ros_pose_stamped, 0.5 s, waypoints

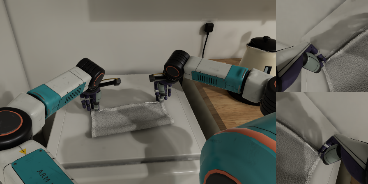R 712 37 33, -13 -2 -99, 98 15 -14, 0, tips 17 47 118, 22 58 122, 4 57 122, -12 54 120, -28 56 107. L 674 294 33, -13 -2 -99, -98 -15 14, 0, tips 15 -46 119, 21 -54 121, 4 -57 122, -12 -51 120, -28 -53 107. Camera -15 226 603, 80 -11 -58, -11 -99 3
right_pose: {position: {x: 0.7118, y: 0.0374, z: 0.0328}, orientation: {x: -0.649, y: -0.758, z: 0.052, w: 0.043}}
right_gripper: {position: 0.0000}
right_thumb: {thumb_x: 0.0167, thumb_y: 0.0472, thumb_z: 0.1184}
right_index: {index_x: 0.0216, index_y: 0.0579, index_z: 0.1218}
right_middle: {middle_x: 0.0036, middle_y: 0.0571, middle_z: 0.1216}
right_ring: {ring_x: -0.0123, ring_y: 0.0536, ring_z: 0.1196}
right_little: {little_x: -0.0280, little_y: 0.0560, little_z: 0.1074}
left_pose: {position: {x: 0.6741, y: 0.2937, z: 0.0331}, orientation: {x: 0.758, y: -0.649, z: -0.045, w: 0.051}}
left_gripper: {position: 0.0000}
left_thumb: {thumb_x: 0.0151, thumb_y: -0.0465, thumb_z: 0.1185}
left_index: {index_x: 0.0212, index_y: -0.0542, index_z: 0.1209}
left_middle: {middle_x: 0.0040, middle_y: -0.0567, middle_z: 0.1221}
left_ring: {ring_x: -0.0123, ring_y: -0.0507, ring_z: 0.1197}
left_little: {little_x: -0.0281, little_y: -0.0533, little_z: 0.1069}

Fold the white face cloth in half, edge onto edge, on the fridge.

right_pose: {position: {x: 0.7135, y: 0.0377, z: 0.0359}, orientation: {x: -0.648, y: -0.758, z: 0.053, w: 0.043}}
right_gripper: {position: 0.0340}
right_thumb: {thumb_x: 0.0147, thumb_y: 0.0229, thumb_z: 0.1223}
right_index: {index_x: 0.0214, index_y: 0.0712, index_z: 0.1229}
right_middle: {middle_x: 0.0042, middle_y: 0.0717, middle_z: 0.1230}
right_ring: {ring_x: -0.0124, ring_y: 0.0702, ring_z: 0.1192}
right_little: {little_x: -0.0285, little_y: 0.0714, little_z: 0.1082}
left_pose: {position: {x: 0.6750, y: 0.2944, z: 0.0367}, orientation: {x: 0.758, y: -0.649, z: -0.045, w: 0.050}}
left_gripper: {position: 0.0337}
left_thumb: {thumb_x: 0.0154, thumb_y: -0.0236, thumb_z: 0.1221}
left_index: {index_x: 0.0210, index_y: -0.0712, index_z: 0.1232}
left_middle: {middle_x: 0.0039, middle_y: -0.0716, middle_z: 0.1231}
left_ring: {ring_x: -0.0123, ring_y: -0.0712, ring_z: 0.1195}
left_little: {little_x: -0.0281, little_y: -0.0720, little_z: 0.1081}
